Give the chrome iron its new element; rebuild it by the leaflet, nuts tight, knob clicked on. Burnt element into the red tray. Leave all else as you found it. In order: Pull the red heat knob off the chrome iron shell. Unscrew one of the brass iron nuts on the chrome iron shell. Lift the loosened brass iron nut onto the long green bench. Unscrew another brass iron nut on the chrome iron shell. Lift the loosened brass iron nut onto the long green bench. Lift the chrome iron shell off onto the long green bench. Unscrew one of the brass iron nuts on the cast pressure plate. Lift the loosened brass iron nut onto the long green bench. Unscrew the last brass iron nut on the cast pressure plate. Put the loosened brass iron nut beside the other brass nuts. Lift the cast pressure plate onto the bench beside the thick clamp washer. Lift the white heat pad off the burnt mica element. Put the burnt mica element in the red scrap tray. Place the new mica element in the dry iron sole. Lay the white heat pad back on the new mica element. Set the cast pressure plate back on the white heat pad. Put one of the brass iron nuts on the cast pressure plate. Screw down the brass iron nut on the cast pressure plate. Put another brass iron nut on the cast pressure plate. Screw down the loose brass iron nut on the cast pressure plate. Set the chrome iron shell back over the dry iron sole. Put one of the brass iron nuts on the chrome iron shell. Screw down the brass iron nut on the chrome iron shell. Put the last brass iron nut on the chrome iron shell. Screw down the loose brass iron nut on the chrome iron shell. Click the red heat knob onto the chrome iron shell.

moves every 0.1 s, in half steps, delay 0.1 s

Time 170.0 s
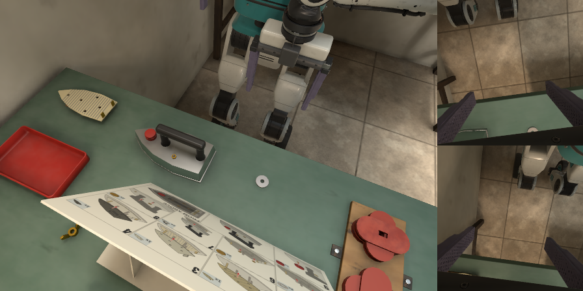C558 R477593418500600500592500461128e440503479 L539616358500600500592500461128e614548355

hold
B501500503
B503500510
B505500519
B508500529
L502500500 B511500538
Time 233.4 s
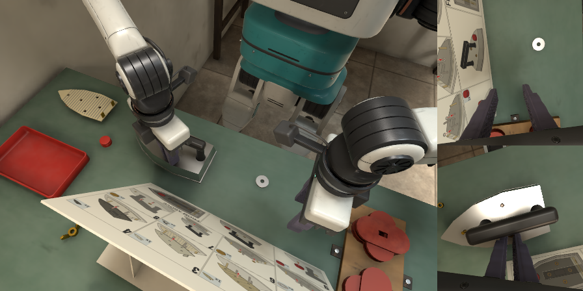C558 R477632323503600503571500430010e439546385 L542617287500600500539500592046e617548292

R506500499500388500500
R506500499500392500510
R504500499500432500506
R500500500500476500500
hold
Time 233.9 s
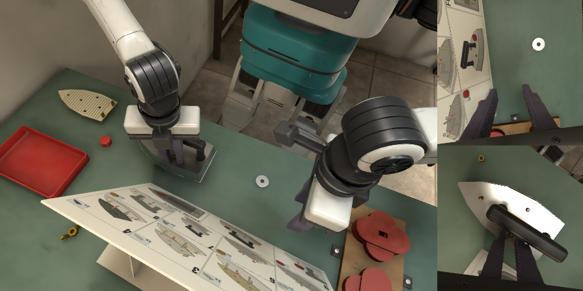C558 R478632323500600504600500504020e441547382 L541617287500600500539500592046e617548292

hold
hold
R500500500500508500500
R498500500500550500500
R496500501500594500500e497486507
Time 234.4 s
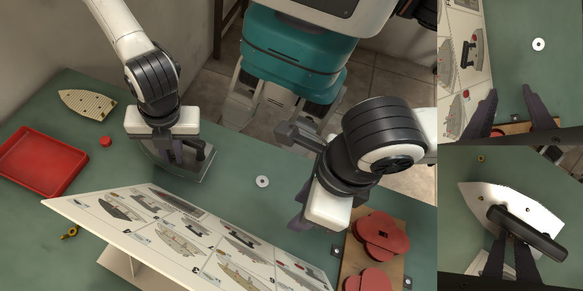C558 R478632323500600504600500497015e441548383 L542617287500600500539500592046e617548292

R494500501500612500500
R495498503500608500485
R497500503500568500500
R498500500500524500500
hold
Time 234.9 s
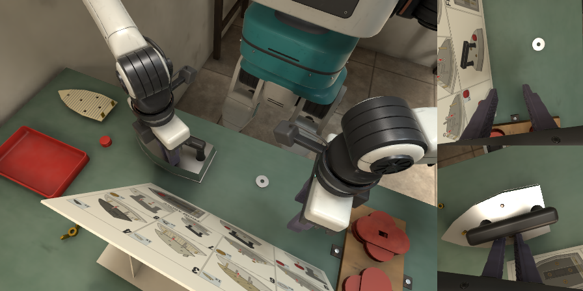C558 R477632323503600503566500425014e439545385 L541617287500600500539500592046e617547292

hold
hold
R500500500500492500500
R502500500500450500500
R503500497500406500500
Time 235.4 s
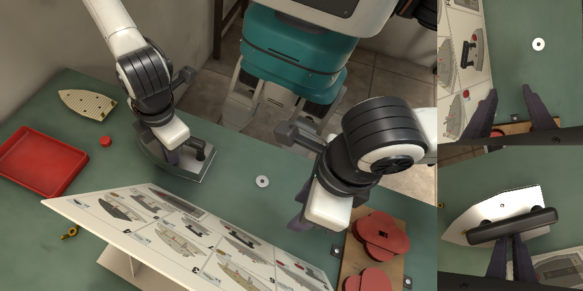C558 R477632323503600503571500430009e439545385 L542617287500600500539500592046e617547292

R506500499500388500500e508506488
R506500499500392500510
R504500499500432500506
R500500500500476500500
hold
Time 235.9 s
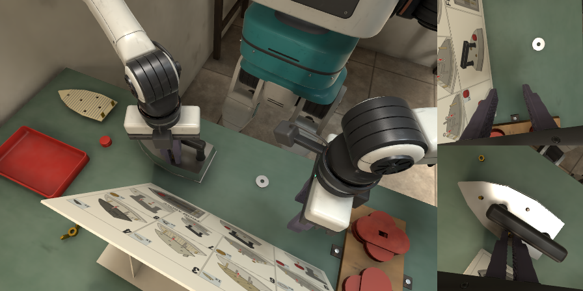C558 R478632323500600504600500504016e441547382 L542617287500600500539500592046e617547292

R500500500500510500500
R498500500500550500500
R496500501500594500500e497488507
R495500503500614500500
R495500503500608500492
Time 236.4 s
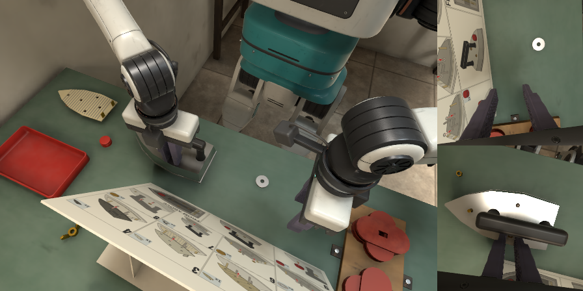C558 R477632323501600504591500458015e440546383 L541617287500600500539500592046e617548292

R497500503500568500500
hold
hold
hold
R500500500500500500500
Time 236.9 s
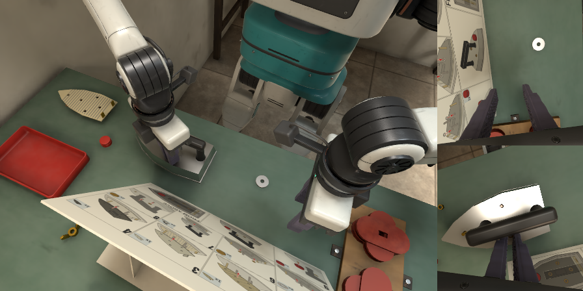C558 R477632323503600503566500425010e439545385 L542617287500600500539500592046e617548292

R500500500500492500500
R502500498500450500497
R503500497500406500497
R505500497500388500497e506504490
R506500499500392500506
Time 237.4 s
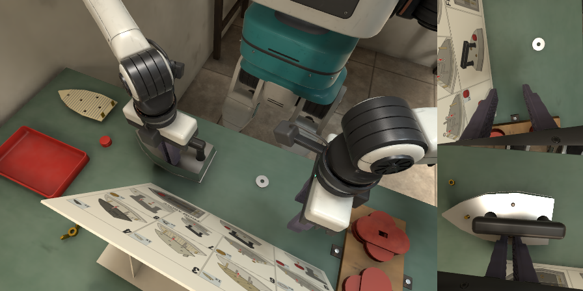C558 R478632323501600504593500464009e440547384 L542617287500600500539500592046e617548292

R504500499500434500500
R500500500500486500500
R498500500500546500500
R494500501500592500500
R494500501500612500500e496488509
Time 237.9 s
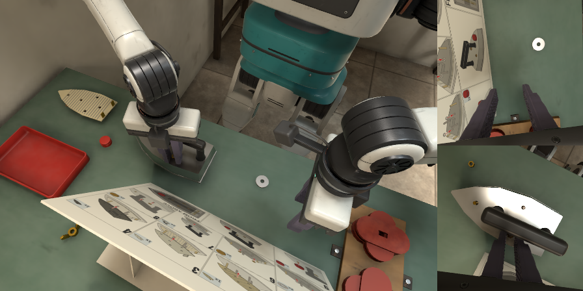C558 R478632323501600504598500478015e441547383 L542617287500600500539500592046e617547292

R495500503500608500492
R497498503500568500500
R498500502500524500500
hold
hold
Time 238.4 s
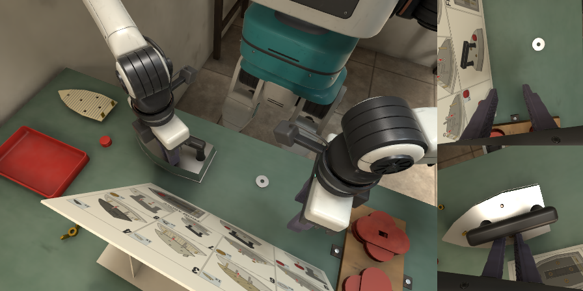C558 R477632323503600503566500425010e439545385 L541617287500600500539500592046e617548292

hold
R500500500500492500500
R502500498500450500497
R503500497500406500497
R505500497500388500497
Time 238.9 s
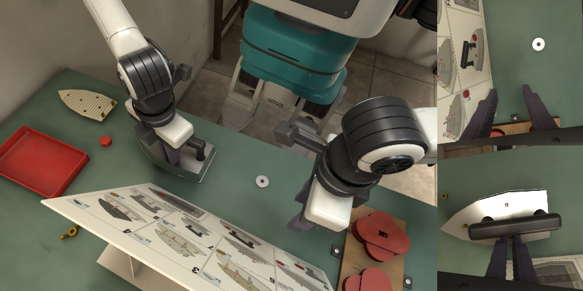C558 R477632323502600503583500445009e440546384 L542617287500600500539500592046e617548292

R506500499500392500506e506504490
R504500499500432500500
hold
hold
hold
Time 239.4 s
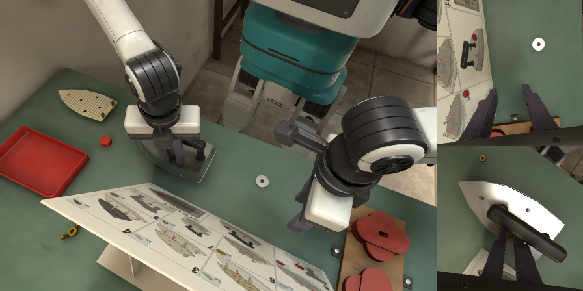C558 R478632323500600504600500504015e441547382 L541617287500600500539500592046e617547292

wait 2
R498500500500550500500
R494500501500600500500
R492500502500616500500e494486511
R495500503500608500492
R498500502500566500500
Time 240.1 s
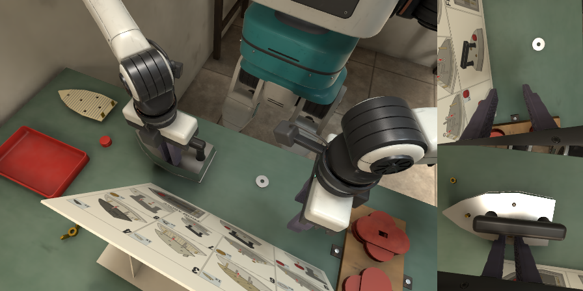C558 R477632323502600504585500447015e440546384 L541617287500600500539500592046e617548292

R498502500500524500500
R500500500
R500500500500490500500
R504500499500448500500
R505500497500406500497
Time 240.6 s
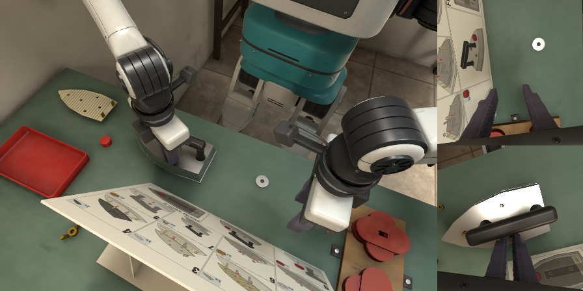C558 R477632323503600503567500426009e440545385 L542617287500600500539500592046e617547292

R506500499500388500497
R506500499500392500506e505504493
R504500499500432500500
R500500500500486500500
R498500500500546500500
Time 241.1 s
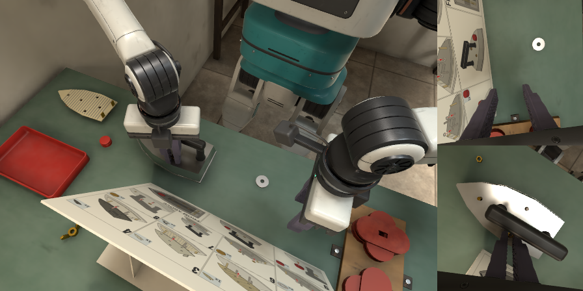C558 R478632323500600504600500502009e441547383 L542617287500600500539500592046e617547292

R496500501500594500500
R494500501500614500500e496488509
R495500503500608500492
R497498503500568498500
hold
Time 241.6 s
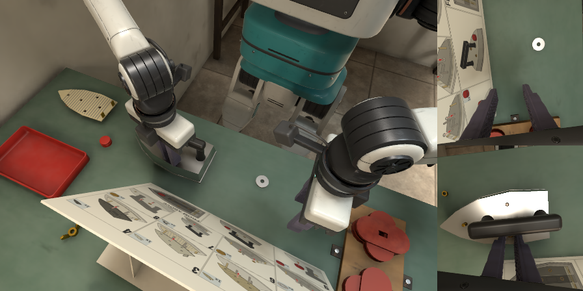C558 R477632323502600503573500432015e440545384 L542617287500600500539500592046e617548292

hold
hold
hold
R502500500500492500500
R503500497500450500497
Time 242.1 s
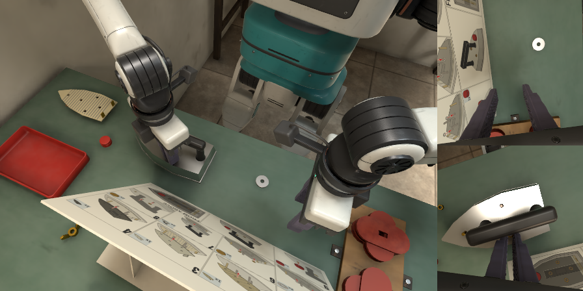C558 R477632323503600502566500424010e439545385 L542617287500600500539500592046e617548292

R505500497500406500497
R506500499500388500497e508504488
R506500499500392500506
R504502499500434500500
R502502500500486500500
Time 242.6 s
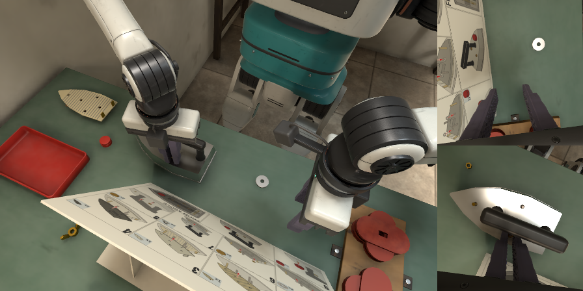C558 R478632323500600504600500493009e441547383 L542617287500600500539500592046e617547292

R498502500500546500500
R494500501500592500500
R492498502500612500500e492492512
R495498503500608500492e494486511
R498500502500568500500
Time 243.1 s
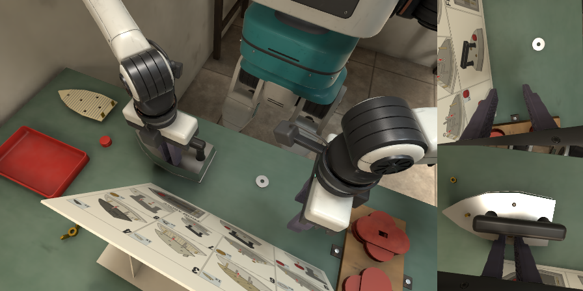C558 R477632323502600504585500448015e440546384 L541617287500600500539500592046e617547292

R498500500500524500500
hold
R500500500500492500500
R503500497500450500500
R505500497500406500497
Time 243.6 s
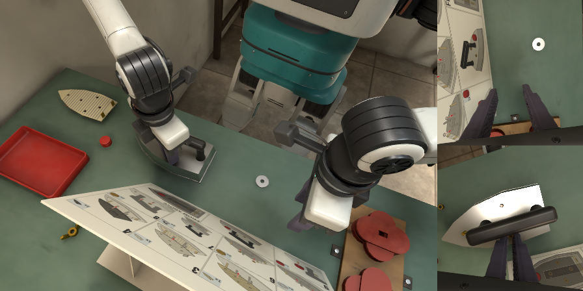C558 R477632323503600503567500426010e439545385 L542617287500600500539500592046e617547292

R506500499500386500497
R506500499500392500506e505504493
R504500499500434500500
R502500500500486500500
R498500500500546500500
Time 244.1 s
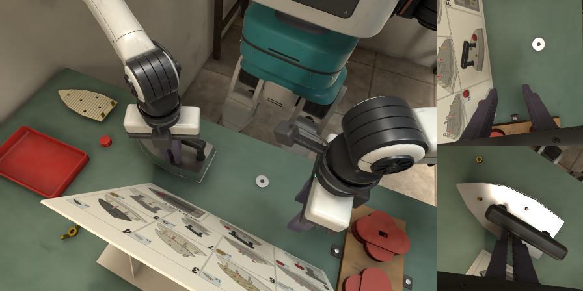C558 R478632323500600504600500502014e441547382 L542617287500600500539500592046e617547292

R494500501500594500500
R492500502500612500500e494488511
R495500503500608500492
R498498502500568500500
R498500502500524500500
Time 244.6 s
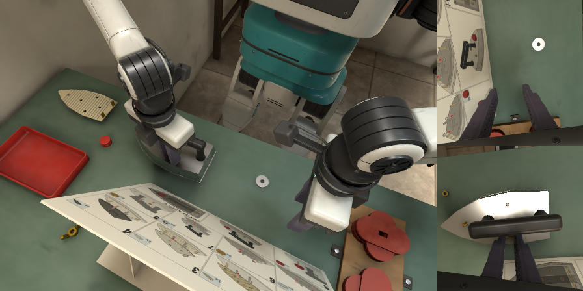C558 R477632323502600503573500432015e440545384 L542617287500600500539500592046e617548292

hold
hold
hold
R500500500500492500496
R503500497500450500500
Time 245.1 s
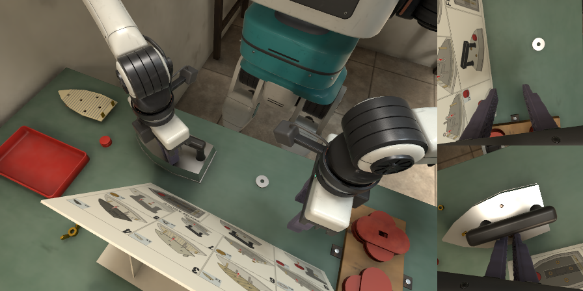C558 R477632323503600503565500424010e439545385 L542617287500600500539500592046e617548292

R505500497500406500504
R505500497500386500500e506504490
R506500499500392500510
R504500499500434500506
R502500500500486500500
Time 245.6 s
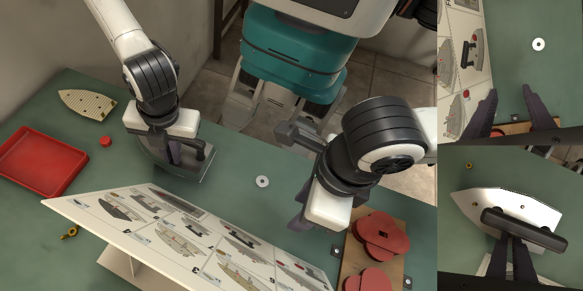C558 R478632323500600504600500493009e441547383 L542617287500600500539500592046e617547292

R498500500500546500500
R494500501500594500500
R492500502500614500500e492492512
R495500503500608500492e494486511
R498500502500568500500
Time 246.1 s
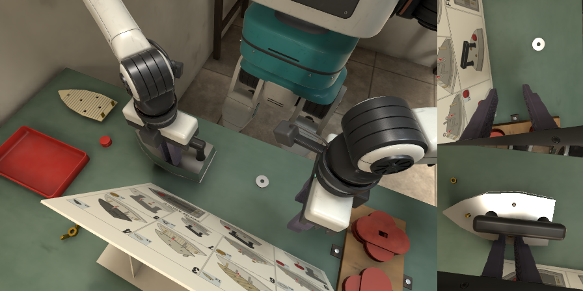C558 R477632323502600504585501447015e440546384 L541617287500600500539500592046e617547292

hold
hold
R502500500500492500500
R503500497500450500490
R505500497500406498500
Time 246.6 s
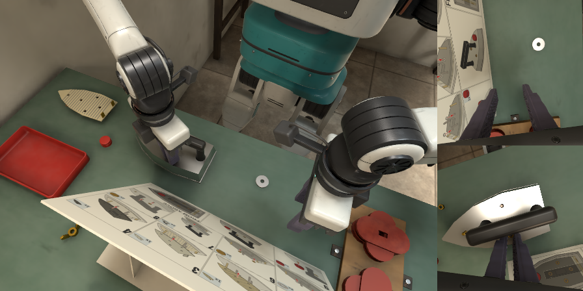C558 R477632323502600503567501426010e440545384 L541617287500600500539500592046e617547292

R505500497500386498500
R506500499500392500510e505504493
R504500499500434500505
hold
hold
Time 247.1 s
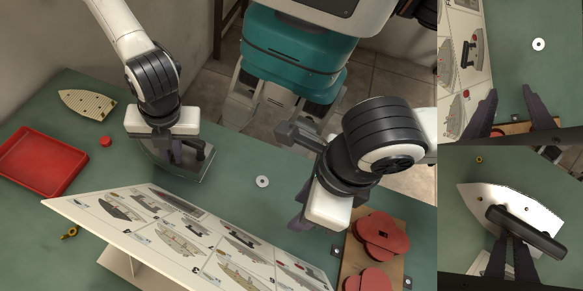C558 R478632323500600504600500502020e441547382 L542617287500600500539500592046e617547292

hold
hold
hold
R498500500498548500500
R494500501498598500500
R493500504500614500500e496488509
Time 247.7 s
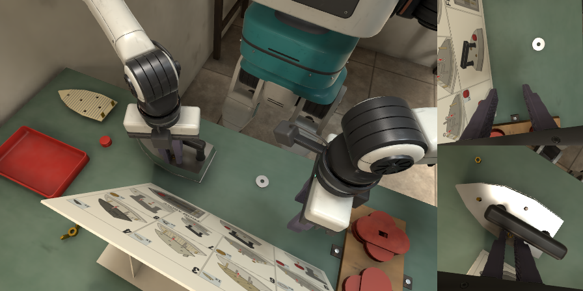C558 R478632323500600504599500488015e440547383 L542617287500600500539500592046e617547292

R495500503500608500492
R498500500500568500500
R498500502
R500500500500504498500
R500500500
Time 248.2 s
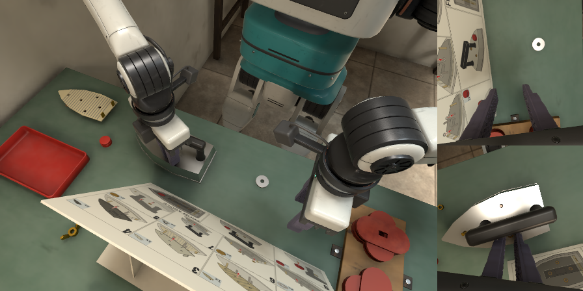C558 R477632323503600502566500424012e439545385 L542617287500600500539500592046e617548292

R500500500500500500500
R500500500500490500500
R502500498500450500496
R503500497500406502500
R505500497500388502500e508504488
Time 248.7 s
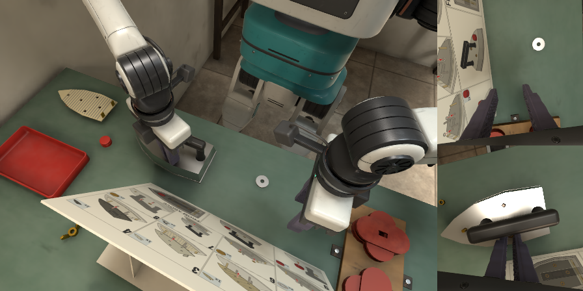C558 R477632323503600503577500436010e439546385 L542617287500600500539500592046e617548292

R506500499500392500510
R504500499500434500505
R500500500500486500500
R498500500500546500500
R496500501500592498500e495494507
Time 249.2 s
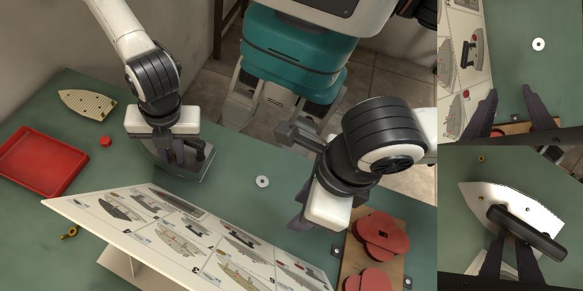C558 R478632323500600504600500501020e441547383 L542617287500600500539500592046e617547292

R494500501500612498500
R495500503500608500492
R497500503500568500500
R500498500500524500500
R500498500
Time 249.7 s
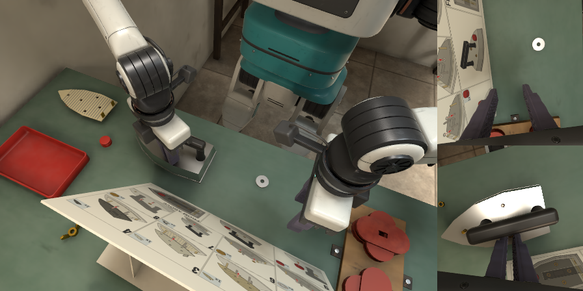C558 R477632323503600502567500425010e439546385 L542617287500600500539500592046e617547292

R500498500500492500497
R504498499500450500497e505496495
R505498497500406500497
R506500499500386500497
R506500499500392500506
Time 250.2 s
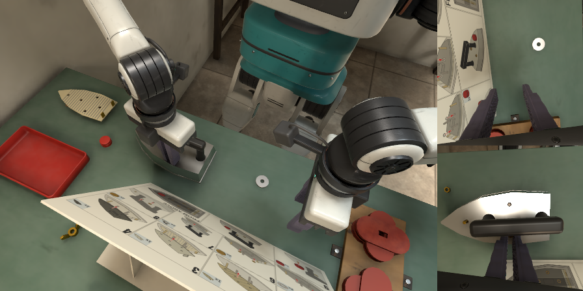C558 R477632323502600503588500453009e440546384 L541617287500600500539500592046e617548292

R504500499500434500500
R500500500500486500500
R498500500500546500500e500490502
R496500501500592500500
R494498501500612500500
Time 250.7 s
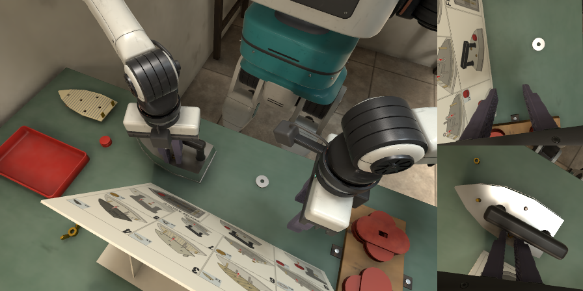C558 R478632323500600504599500487015e440547383 L541617287500600500539500592046e617548292

R495498503500608498492
R497500503500568498500
R498502502500524500500
hold
R500500500
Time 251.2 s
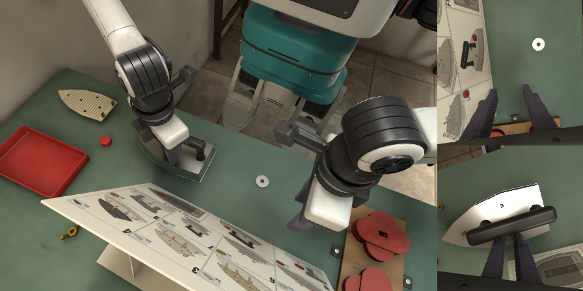C558 R477632323503600502565500424015e439546385 L541617287500600500539500592046e617548292

hold
R500500500500492500500
R502500498500450500496
R505500497500406500500e508502488
R505500497500388500500
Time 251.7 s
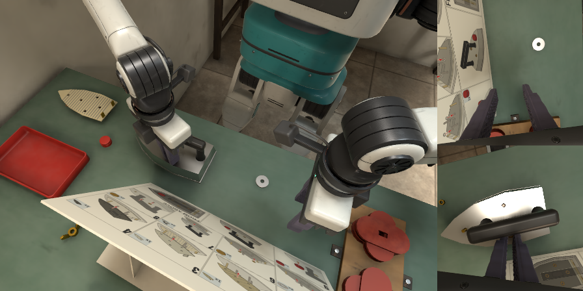C558 R477632323503600503577500436010e439547385 L542617287500600500539500592046e617548292

R506500499500392500510
R504500499500434500506
R500500500500486500500
R498500500500546500500
R496500501500594500500e497490507
